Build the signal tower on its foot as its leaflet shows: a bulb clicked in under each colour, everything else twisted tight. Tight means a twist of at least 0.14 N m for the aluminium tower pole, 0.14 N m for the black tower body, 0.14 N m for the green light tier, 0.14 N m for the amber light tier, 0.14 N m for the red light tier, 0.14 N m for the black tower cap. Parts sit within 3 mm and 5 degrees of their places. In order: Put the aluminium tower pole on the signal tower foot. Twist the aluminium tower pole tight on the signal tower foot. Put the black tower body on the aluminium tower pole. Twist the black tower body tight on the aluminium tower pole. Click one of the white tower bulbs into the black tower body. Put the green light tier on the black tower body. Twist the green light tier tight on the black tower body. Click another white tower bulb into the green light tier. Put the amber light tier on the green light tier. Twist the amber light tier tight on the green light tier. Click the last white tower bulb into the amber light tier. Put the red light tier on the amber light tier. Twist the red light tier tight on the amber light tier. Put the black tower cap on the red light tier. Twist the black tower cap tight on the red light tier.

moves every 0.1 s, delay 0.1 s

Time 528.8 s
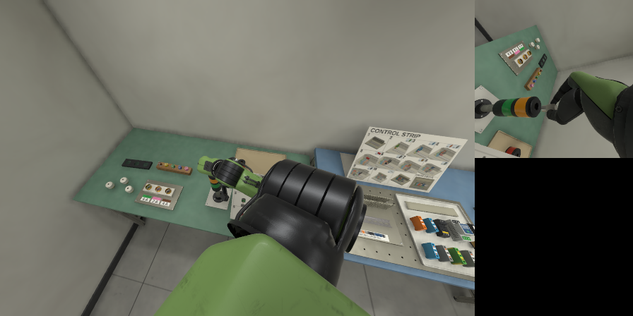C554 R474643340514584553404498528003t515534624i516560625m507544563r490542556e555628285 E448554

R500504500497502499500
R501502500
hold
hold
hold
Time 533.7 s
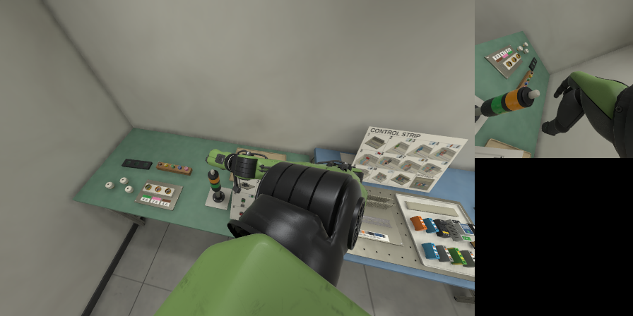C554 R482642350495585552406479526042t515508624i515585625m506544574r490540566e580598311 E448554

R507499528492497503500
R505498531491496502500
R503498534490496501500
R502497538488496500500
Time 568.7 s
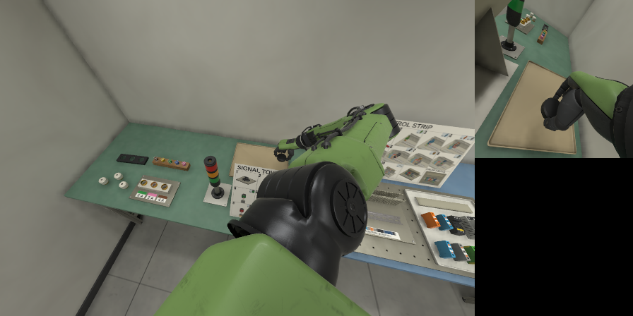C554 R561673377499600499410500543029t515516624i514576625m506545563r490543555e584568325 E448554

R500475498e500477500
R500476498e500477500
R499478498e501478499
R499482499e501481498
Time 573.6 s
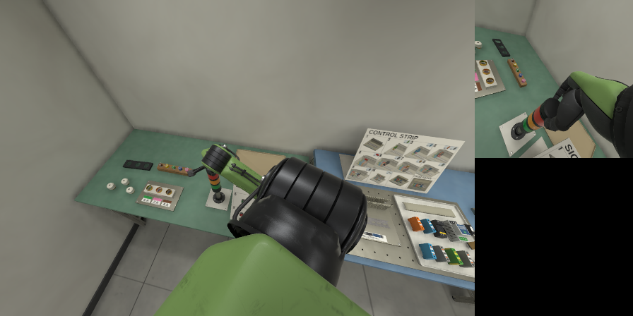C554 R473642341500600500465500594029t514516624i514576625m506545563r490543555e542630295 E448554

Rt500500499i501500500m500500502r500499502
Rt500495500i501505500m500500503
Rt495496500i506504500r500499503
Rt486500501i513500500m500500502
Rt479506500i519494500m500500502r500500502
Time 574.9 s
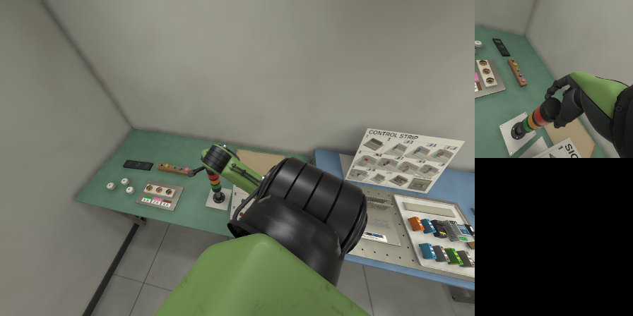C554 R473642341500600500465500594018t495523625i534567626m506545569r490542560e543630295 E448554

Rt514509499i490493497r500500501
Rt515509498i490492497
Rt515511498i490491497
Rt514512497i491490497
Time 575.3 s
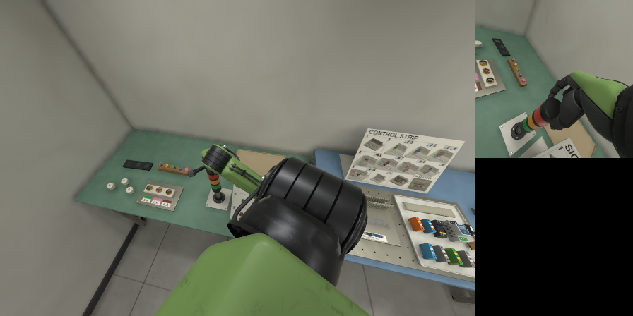C554 R473642341500600500465500594026t503517624i525572626m506545569r490542561e543630294 E448554

Rt512514498i492489498
Rt505500500i494501500
Rt502498500i497503500
Rt500496500i499505500
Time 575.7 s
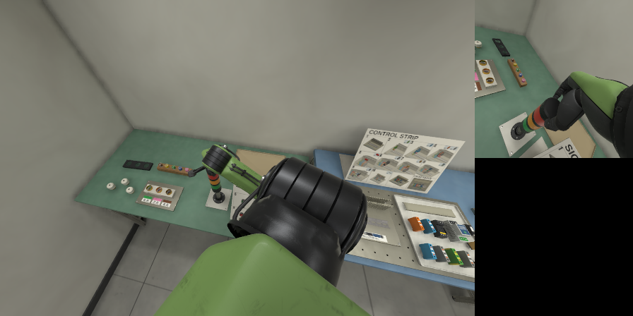C554 R473642341500600500465500594030t514515625i514576626m506545569r490542561e543629294 E448554

Rt498497500i503504500
Rt490499500i511501500
Rt482505500i518495500
Rt479509499i520491500
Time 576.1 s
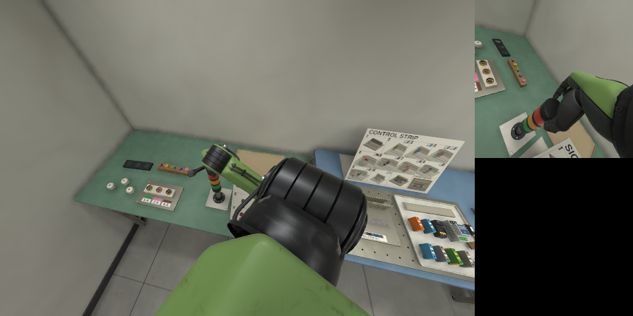C554 R473642341500600500465500594035t508512625i521580626m506545569r490542561e543630294 E448554

Rt486511499i513490500
Rt497512500i503489499
Rt506514501i495487498
Rt510515500i492487497
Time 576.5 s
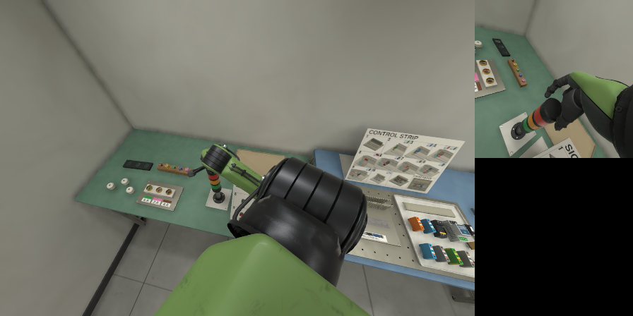C554 R473642341500600500465500594019t491523624i536567625m506545569r490542561e543630295 E448554

Rt511510501i493491498
Rt512509501
Rt513508500i492492497
Rt514508499i491493497
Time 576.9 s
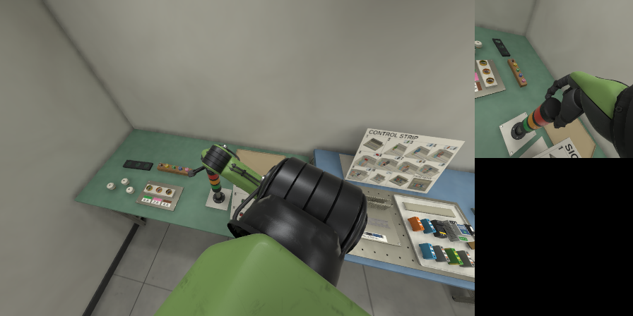C554 R473642341500600500465500594019t495522624i533567625m506545569r490542561e543629294 E448554

Rt514509498i489493497
Rt515510498i489492497
Rt514511498i490491498
Rt514513498i492490498
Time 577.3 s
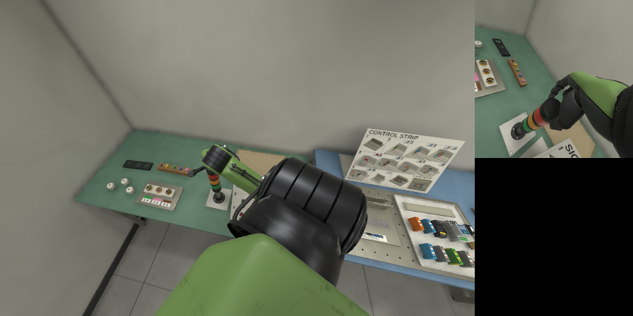C554 R473642341500600500465500594027t504517624i523573625m506545569r490542561e543629294 E448554

Rt512514498i494489498
Rt506499500i495502500
Rt504496500i498505500
Rt503496500i500505500
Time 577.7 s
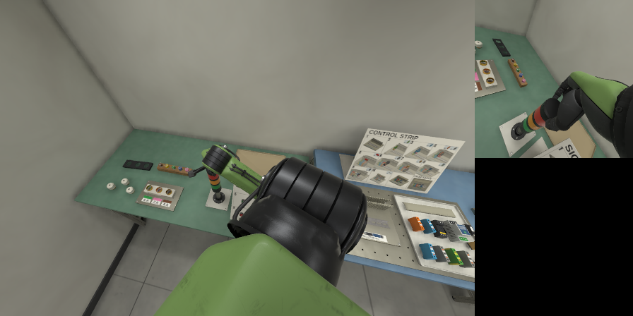C554 R473642341500600500464500593030t511515624i515576625m506545569r490542561e543629294 E448554

Rt495498500i507503500
Rt485502500i515498500
Rt479508500i520493500
Rt482510499i517491500
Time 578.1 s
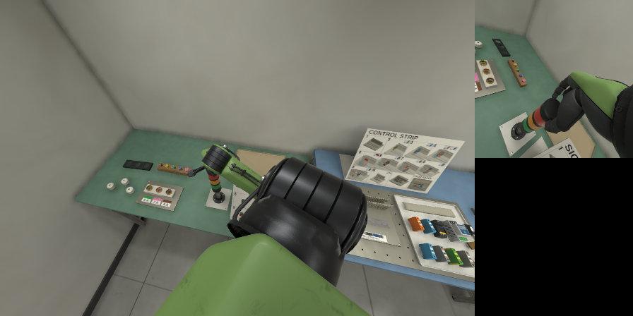C554 R473642341500600500465500594034t504513624i525579626m506545569r490542561e543630294 E448554

Rt492511499i507490499
Rt503513500i498488498
Rt509514501i492486498
Rt512510501
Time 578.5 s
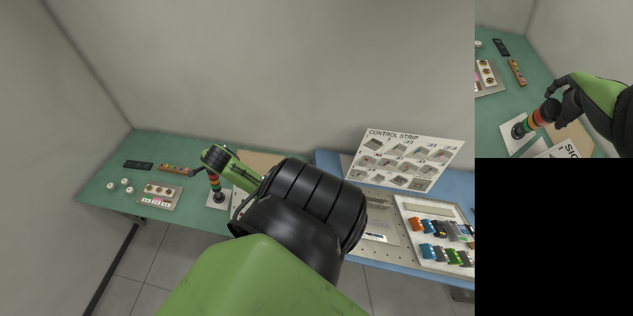C554 R473642341500600500465500594017t492524624i536567625m506545569r490542561e543630295 E448554

Ri493491498
Rt512508500i492492497
Rt514508500i491493498
Rt516508500i490494498
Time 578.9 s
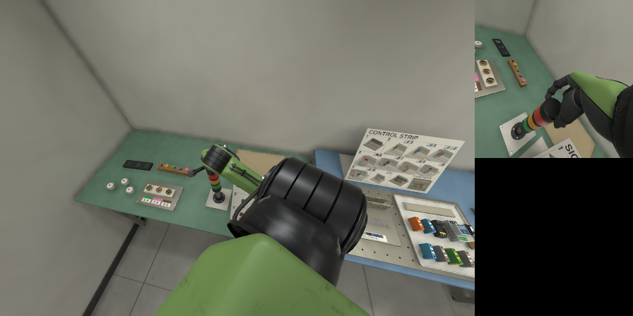C554 R473642340500600500465500594018t493523624i533567625m506545569r490542561e543630294 E448554

Rt518508500i489494498
Rt519509499i489493498
Rt520510499i489492498
Rt518511499i491492498
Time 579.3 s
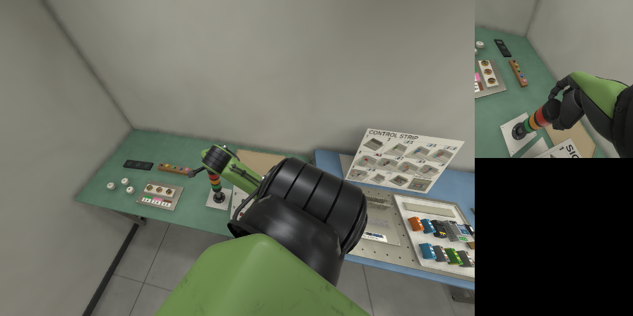C554 R472642340499600500464499593024t503519624i523571625m506545569r490542561e543630295 E448554

Rt510498500i493504500
Rt508496500i495507500
Rt502495500i496508500
Rt496497500i502504500
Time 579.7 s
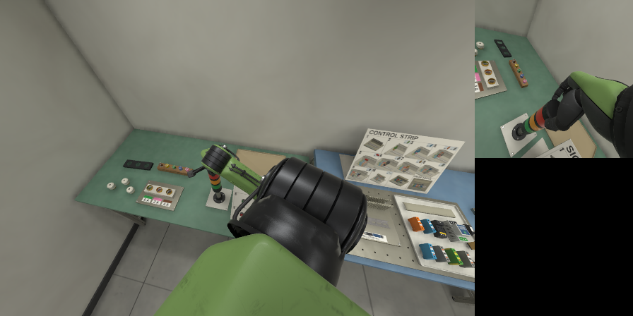C554 R473642340500600500464500593031t514515624i515577626m506545569r490542561e543630294 E448554

Rt488500500i512500500
Rt481505500i519495500
Rt480509499i519491499
R499500500t488511499i511490499
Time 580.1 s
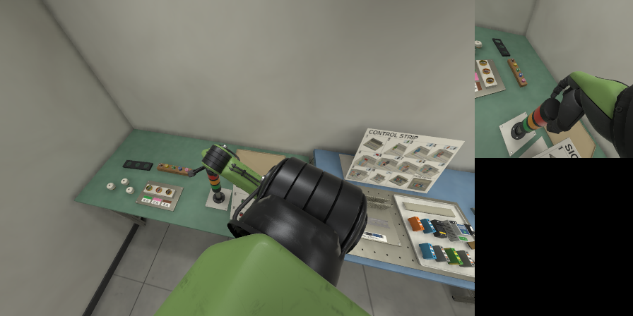C554 R473642341500600500465500594031t499514624i529577626m506545569r490542561e543630295 E448554

Rt499512500i502489499
Rt507514501i494487499
Rt510514501i493487498
Rt511510501i493491498
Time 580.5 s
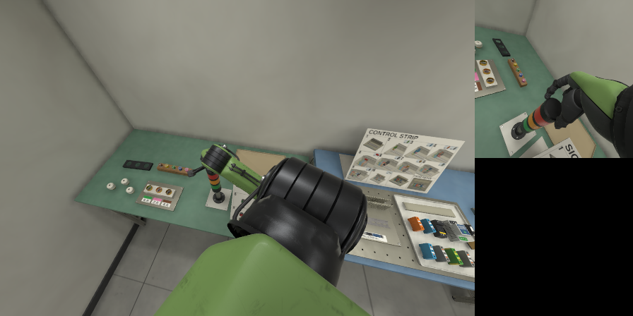C554 R473642341500600500465500594017t492523624i535566625m506545569r490542561e542630294 E448554

Rt512509501i493492498
Rt513508500i491493497
R500500500t515508499i490494497
Rt518508499i490494497
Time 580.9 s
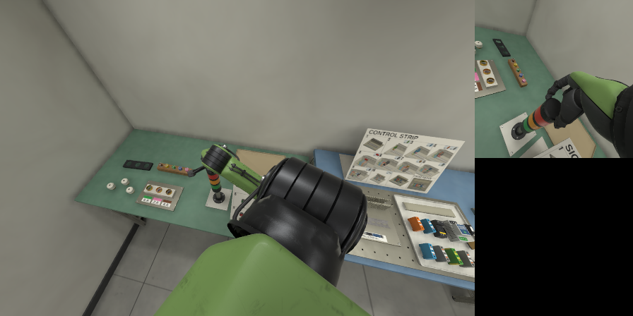C554 R472642340500600500464500593018t493523623i531567625m506545569r490542561e542630294 E448554

Rt519508499i489494498
Rt520509499i490493498
Rt519511499i490492498
Rt514512498
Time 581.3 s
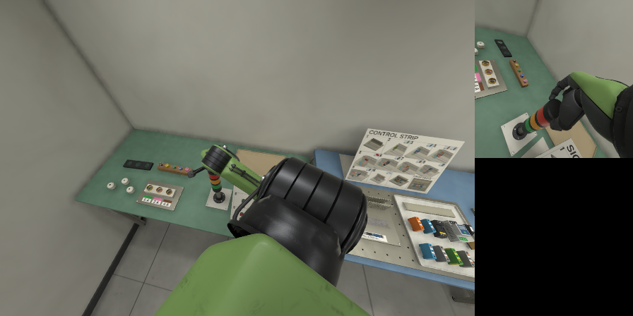C554 R472642340499600500464500593024t507519624i522570625m506545569r490542561e543630294 E448554

R506500504t504507499i495496499
Rt501499500i496504500
Rt501494500i497509500
Rt500494500i497508500
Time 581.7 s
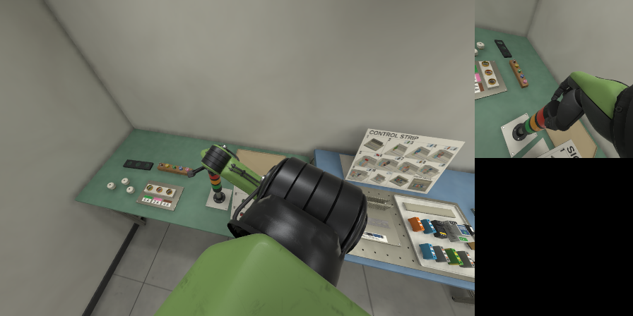C554 R472642340499600500464500593028t515517624i516574625m506545569r490542561e543630294 E448554

hold
hold
hold
hold
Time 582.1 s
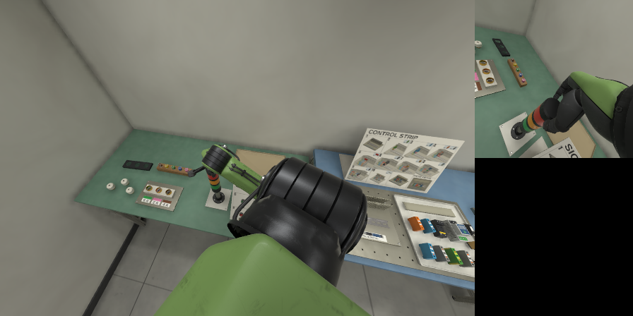C554 R473642340500600500465500594036t514512624i514580625m506545569r490542561e543630294 E448554

R499499500t501501500i501501500m500499502r500499502
Rm500499505r500499504
R500500500r500499504
R500496500t500493500i500508500
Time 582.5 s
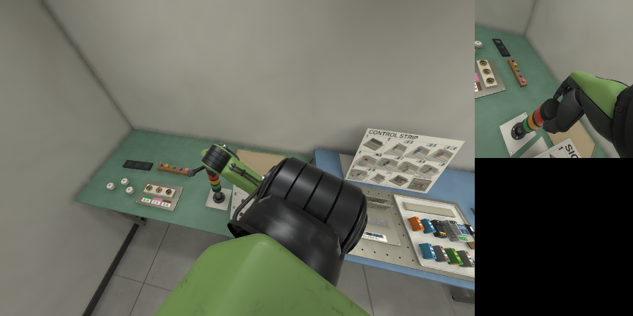C554 R473642341500600500465500594035t515512624i515581625m506544572r490541564e542630294 E448554

R500486499501501500500t500485500i500516500
R502478501502502500500t500483500i500517500
R507477506503503499500t500488500i500511500
R516480514506504497500
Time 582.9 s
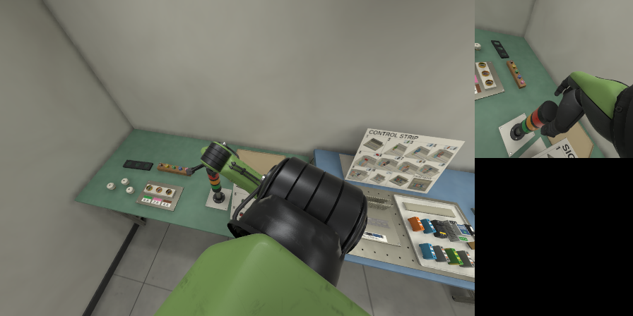C554 R473636341500600502467498594058t515498624i515597625m506544574r490541566e541628299 E448554

R525482523510505496500
R532484530512505495500
R534485533513506494500
R534486534513506494500
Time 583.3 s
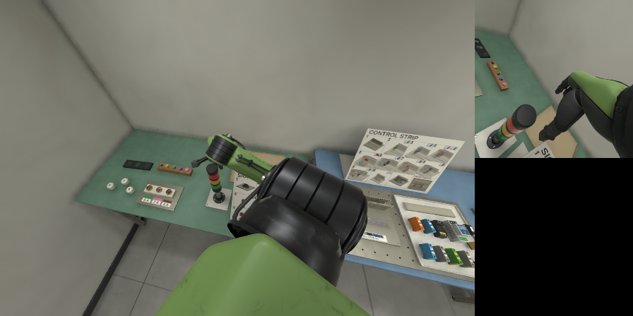C554 R484629351507598516473486595062t515494624i515599625m506544574r490541566e555618311 E448554

R532486533513505494500
R527488528511505494500
R520491520508504496500
R512495512505502498500
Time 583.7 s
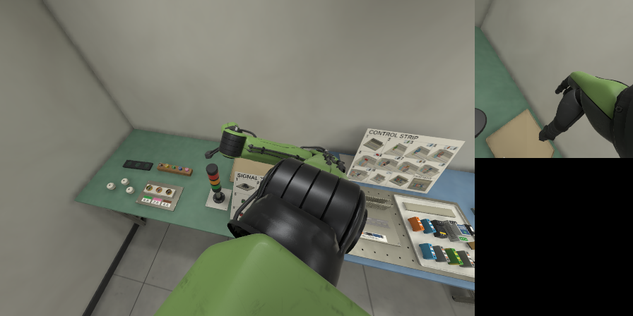C554 R497624365516594531479473594062t515494624i515599625m506544574r490541566e568600321 E448554

R506497507503501498500
R503498503
R501499501
hold
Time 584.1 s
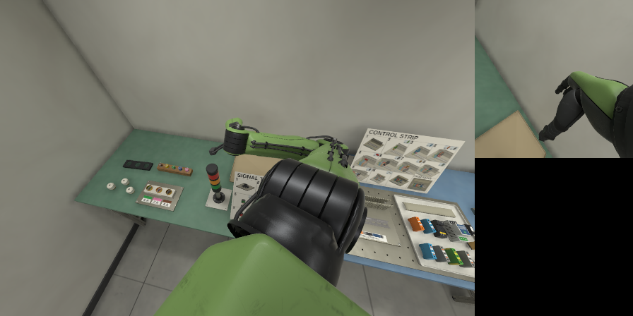C554 R500622367518592534479470593062t515494624i515599625m506544574r490541566e570596323 E448554

hold
R500500500
hold
hold
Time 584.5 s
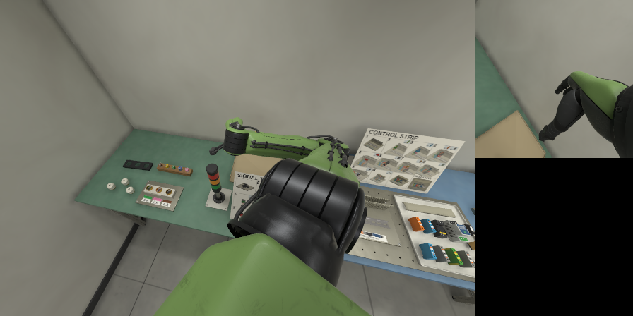C554 R500622367519592534479470593062t515494624i515599625m506544574r490541566e570596323 E448554

hold
hold
hold
hold
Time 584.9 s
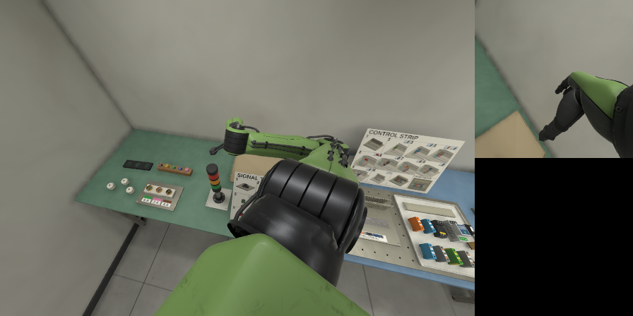C554 R500622367519592534479470593062t515494624i515599625m506544574r490541566e570596323 E448554

done
